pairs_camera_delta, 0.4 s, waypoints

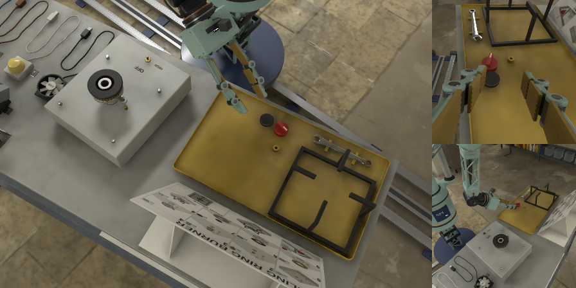R 90 -125 1117, 53 79 31, -73 61 -31, 62. Camera 1833, 2 -43 -90

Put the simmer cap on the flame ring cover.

position x=+45 y=+27 z=+28 rotation rx=+0.1 ry=+0.0 rz=-1.3
